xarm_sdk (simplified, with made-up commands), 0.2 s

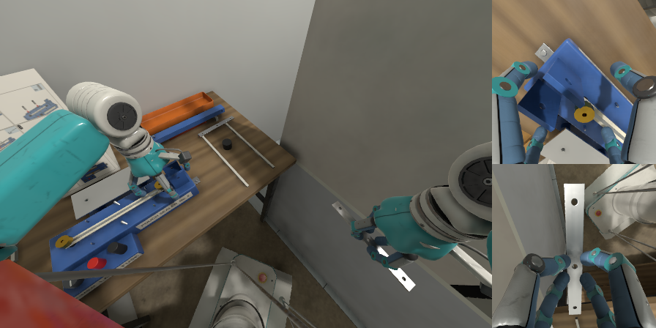R 281 -174 126, 0 -1 -100, -8 100 -1, 20, tips 0 -14 122, 19 0 123, 0 19 123, -16 0 123. L 270 293 84, 1 -1 -100, -52 -85 1, 105, tips 0 59 123, 59 0 123, 0 -59 124, -60 0 123. Base. Head 20 55. Camera 143 25 455, 54 20 -82, 34 -94 0
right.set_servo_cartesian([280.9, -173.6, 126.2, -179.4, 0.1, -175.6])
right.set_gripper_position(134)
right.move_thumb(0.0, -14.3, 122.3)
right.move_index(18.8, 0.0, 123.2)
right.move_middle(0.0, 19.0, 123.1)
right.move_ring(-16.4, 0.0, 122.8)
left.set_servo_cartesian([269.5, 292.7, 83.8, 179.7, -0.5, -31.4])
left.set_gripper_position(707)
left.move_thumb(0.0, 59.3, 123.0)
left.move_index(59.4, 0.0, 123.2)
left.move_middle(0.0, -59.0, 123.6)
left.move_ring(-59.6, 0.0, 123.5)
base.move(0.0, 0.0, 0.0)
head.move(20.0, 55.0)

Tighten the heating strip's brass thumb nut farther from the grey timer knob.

right.set_servo_cartesian([281.1, -173.6, 126.5, -179.4, 0.1, -175.6])
right.set_gripper_position(31)
right.move_thumb(0.0, -6.6, 118.2)
right.move_index(6.0, 0.0, 116.9)
right.move_middle(0.0, 6.0, 116.8)
right.move_ring(-3.8, 0.0, 116.4)
left.set_servo_cartesian([272.8, 290.6, 84.7, 180.1, -0.8, -31.4])
left.set_gripper_position(711)
left.move_thumb(0.0, 59.5, 122.9)
left.move_index(59.9, 0.0, 123.6)
left.move_middle(0.0, -59.3, 123.5)
left.move_ring(-59.1, 0.0, 123.3)
